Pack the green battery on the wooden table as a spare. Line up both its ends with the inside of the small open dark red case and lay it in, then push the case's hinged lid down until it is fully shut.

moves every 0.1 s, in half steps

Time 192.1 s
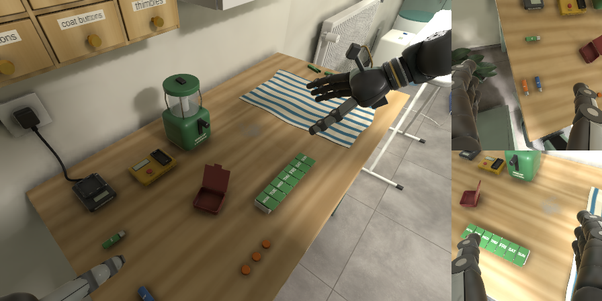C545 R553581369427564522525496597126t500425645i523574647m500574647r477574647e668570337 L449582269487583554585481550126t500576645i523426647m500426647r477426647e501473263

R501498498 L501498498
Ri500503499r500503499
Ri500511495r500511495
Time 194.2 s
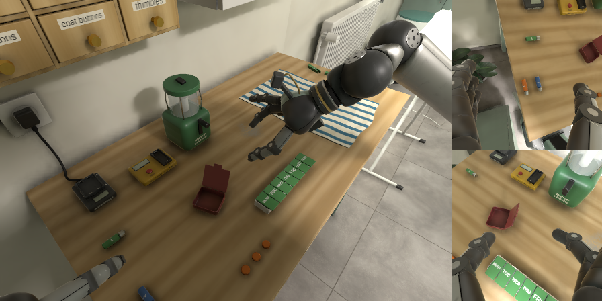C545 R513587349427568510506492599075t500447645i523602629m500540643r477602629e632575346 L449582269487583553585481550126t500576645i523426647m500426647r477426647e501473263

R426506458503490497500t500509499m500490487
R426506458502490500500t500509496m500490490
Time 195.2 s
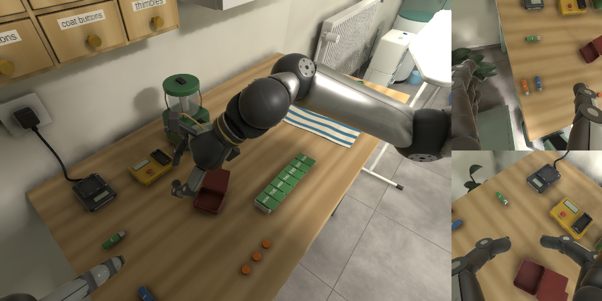C545 R471592327429571499486487598035t500470630i523602629m500523630r477602629e593574336 L448582269487583554585481550126t500576645i523426647m500426647r477426647e501473263

R427508460504490499500t500503500i500501500m500501500r500501500
R429510461502490500500m500505502e439466486
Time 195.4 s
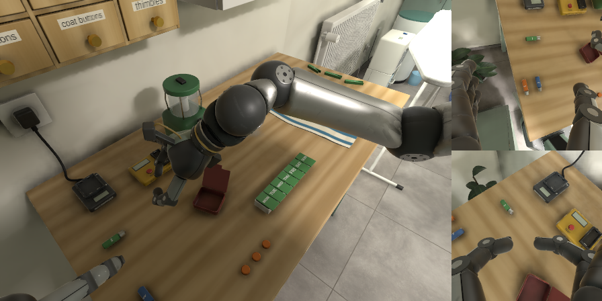C545 R462594323430571497482486597027t500474629i523602630m500518628r477602630e586571333 L448582269487583554585481550126t500576645i523426647m500426647r477426647e501473263

R429514461502490500500e439464486
R436530466504490499500e446468480
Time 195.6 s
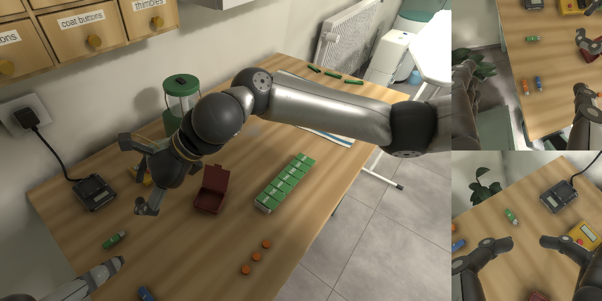C545 R456595320431572495479486597031t500474629i523603629m500523630r477603629e580567332 L448582269487583554585481550126t500576645i523426647m500426647r477426647e501473263

R444548470504490499500 L502498500
R453558476502490500500
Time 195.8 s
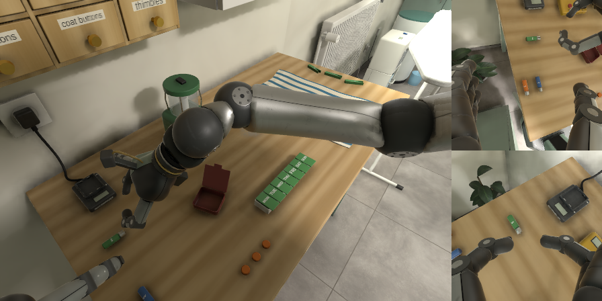C545 R449601316432573494475485596032t500474629i523603629m500524630r477603629e574564329 L448582269487583554585481550126t500576645i523426647m500426647r477426647e501473263

R462564478502490500500
R472556484502492501500
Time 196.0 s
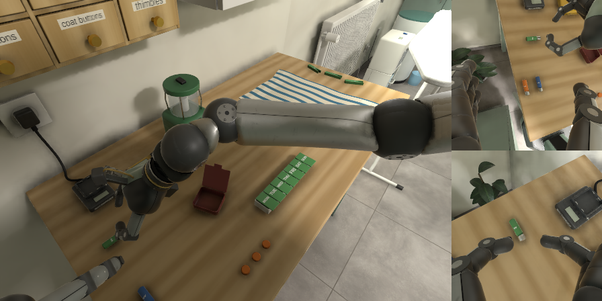C545 R444609313433573491470484594032t500474629i523603629m500524630r477603629e570562326 L448582269487583554585481550126t500576645i523426647m500426647r477426647e501473263

R479546489502494501500
R488530493
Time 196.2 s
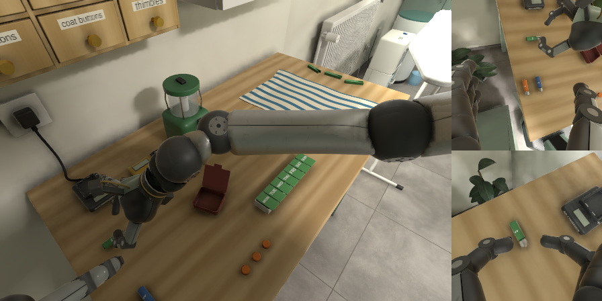C545 R441614312433573490468483593032t500474629i523603629m500524630r477603629e568561323 L448582269487583554585481550126t500576645i523426647m500426647r477426647e501473263

hold
R504500501500500500500
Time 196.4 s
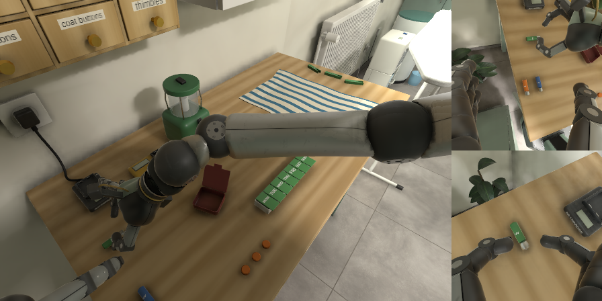C545 R441615312433573490468483593032t500474629i523603629m500524630r477603629e567560322 L448582269487583554585481550126t500576645i523426647m500426647r477426647e501473263

hold
hold
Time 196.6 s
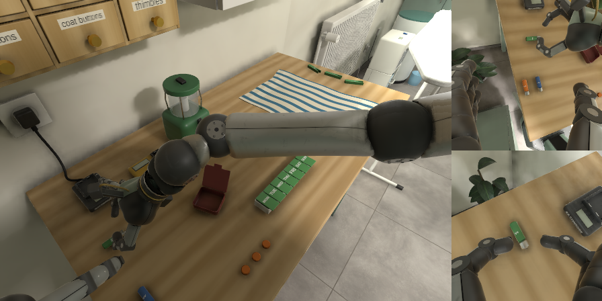C545 R441615312433573490468483593032t500474629i523603629m500524630r477603629e567560322 L448582269487583554585481550126t500576645i523426647m500426647r477426647e501473263

R500508498
R495526495498502500500
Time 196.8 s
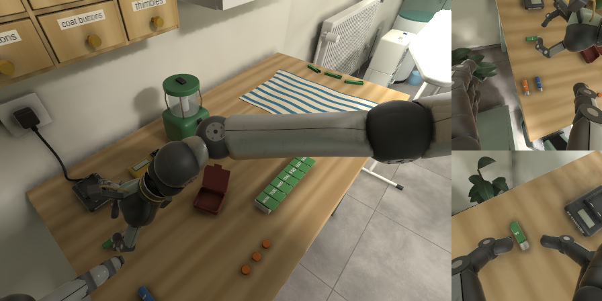C545 R440617312433573490468483593032t500474629i523603629m500524630r477603629e567560322 L448582269487583554585481550126t500576645i523426647m500426647r477426647e501473263

R494532493498504500500
R497530497
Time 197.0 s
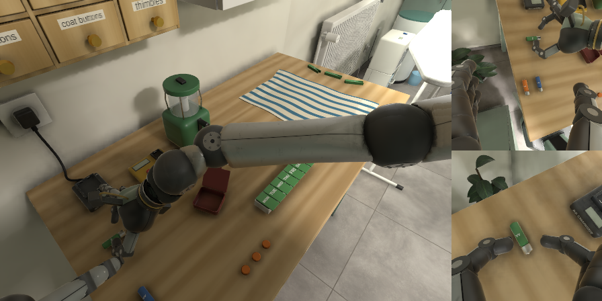C545 R439621311433573491469484594032t500474629i523603629m500524630r477603629e565560320 L448582269487583554585481550126t500576645i523426647m500426647r477426647e501473263

R502524500
R504520501
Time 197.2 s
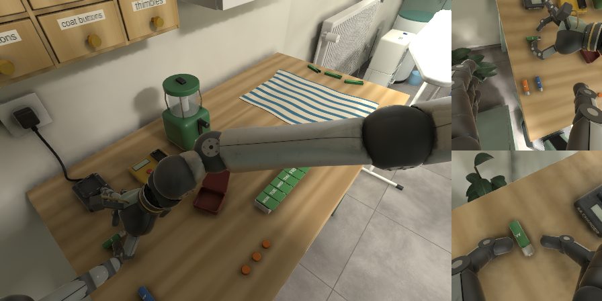C545 R439624311433573491469484594032t500474629i523603629m500524630r477603629e565560318 L448582269487583554585481550126t500576645i523426647m500426647r477426647e501473263

R504516501
hold
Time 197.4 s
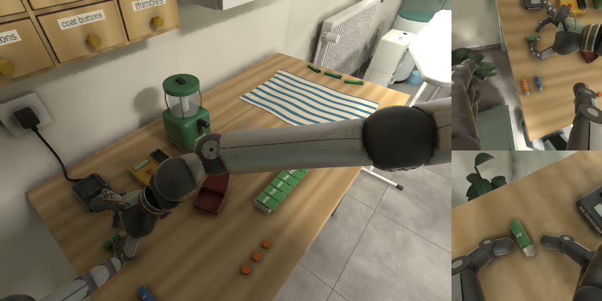C545 R439624311432573490469484594031t500475628i523603629m500524630r477603629e564560318 L448582269487583554585481550126t500576645i523426647m500426647r477426647e501473263

Rt500498501
R505508503
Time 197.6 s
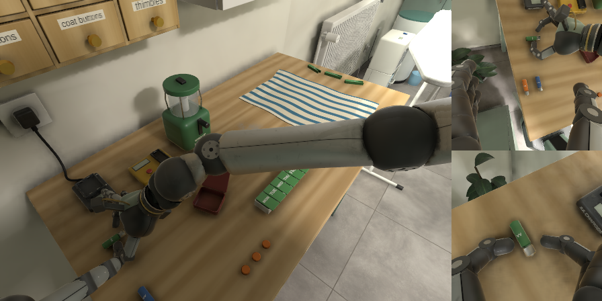C545 R439624311432573490469484594031t500475628i523603629m500524630r477603629e564560317 L448582269487583554585481550126t500576645i523426647m500426647r477426647e501473263

Rt500498502
R505504503t500502502m500496500
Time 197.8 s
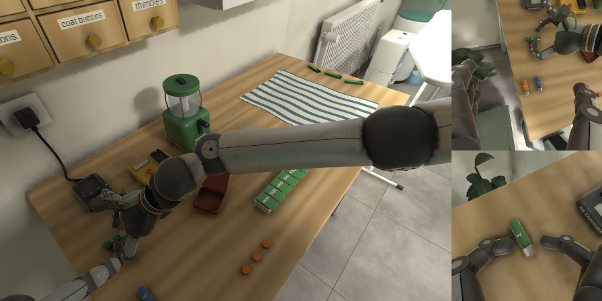C545 R439624311432573490469484594032t500475628i523603629m500524630r477603629e564560317 L448582269487583554585481550126t500576645i523426647m500426647r477426647e501473263

R507498502t500504501m500495500
R505496503t500504501m500495500
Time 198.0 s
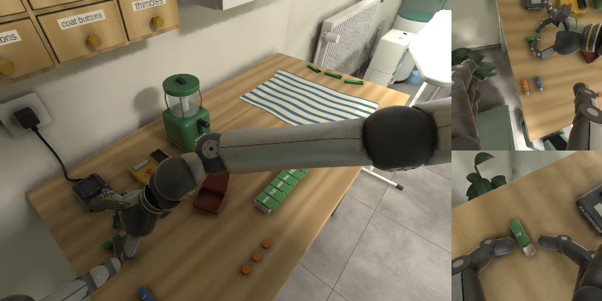C545 R439624311433573490470484594026t500477628i523603629m500521630r477603629e564560318 L448582269487583554585481550126t500576645i523426647m500426647r477426647e501473263

R504496501t500504500m500495500
R504494499m500495500
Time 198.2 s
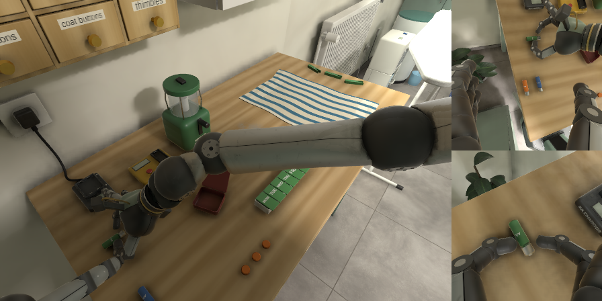C545 R439624311433573491470484594022t500479629i523603629m500518630r477603629e564560318 L448582269487583554585481550126t500576645i523426647m500426647r477426647e501473263

R504494499t500503500m500495500
Rt500503500m500495500
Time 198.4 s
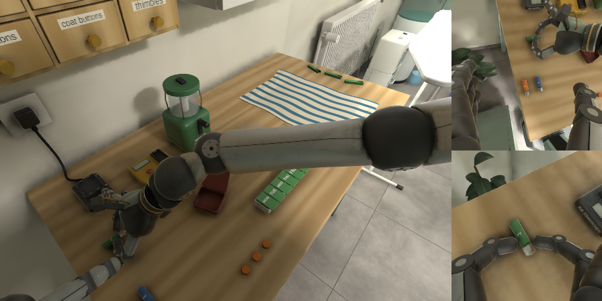C545 R439624311433573491470484594018t500480629i523603629m500515630r477603629e565560318 L448582269487583554585481550126t500576645i523426647m500426647r477426647e501473263

Rt500503500m500495500
Rt500504500m500495500
